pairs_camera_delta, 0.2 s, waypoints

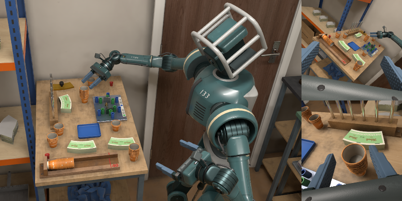R -333 -89 2060, -69 69 -22, -66 -47 58, 60. L 69 177 1273, -71 -28 64, 67 -56 49, 110. Base. Camera 1287, 7 -80 -59

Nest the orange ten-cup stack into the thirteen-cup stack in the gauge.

R: position x=-10 y=+19 z=+6 rotation rx=+0.1 ry=+0.1 rz=+0.1 | base forward=+0 left=+0 turn_left=+0.0
